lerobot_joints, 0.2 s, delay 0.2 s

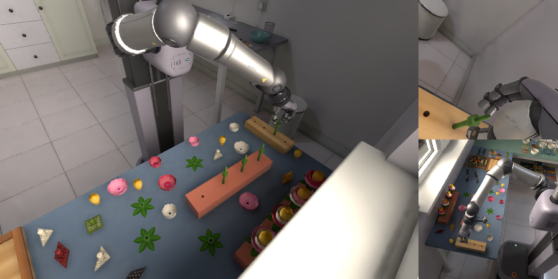R joints 115 4 51 87 -48 -21 -14, 482 161 101, 0 0 -100, 32 95 0, 25, tips 13 21 105, 20 59 105, 5 58 105, -8 34 55. Torso joints 704. Base. Camera 723 -423 549, -51 50 -70, 66 75 6
{"j1.pos": 115.3, "j2.pos": 3.9, "j3.pos": 50.6, "j4.pos": 87.5, "j5.pos": -47.9, "j6.pos": -21.2, "j7.pos": -14.2, "grip.pos": 31, "thumb_x.pos": 12.7, "thumb_y.pos": 20.6, "thumb_z.pos": 104.9, "index_x.pos": 20.2, "index_y.pos": 58.8, "index_z.pos": 105.3, "middle_x.pos": 4.9, "middle_y.pos": 58.3, "middle_z.pos": 105.4, "ring_x.pos": -8.4, "ring_y.pos": 33.8, "ring_z.pos": 55.2, "t1.pos": 703.7, "forward.pos": 0.0, "left.pos": 0.0, "turn_left.pos": 0.0}

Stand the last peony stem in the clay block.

{"j1.pos": 113.8, "j2.pos": 3.2, "j3.pos": 49.5, "j4.pos": 87.0, "j5.pos": -48.4, "j6.pos": -19.6, "j7.pos": -14.4, "grip.pos": 11, "thumb_x.pos": 12.8, "thumb_y.pos": 29.9, "thumb_z.pos": 104.9, "index_x.pos": 20.2, "index_y.pos": 50.6, "index_z.pos": 105.4, "middle_x.pos": 4.9, "middle_y.pos": 50.1, "middle_z.pos": 105.5, "ring_x.pos": -8.4, "ring_y.pos": 33.6, "ring_z.pos": 54.7, "t1.pos": 703.8, "forward.pos": 0.0, "left.pos": 0.0, "turn_left.pos": 0.0}
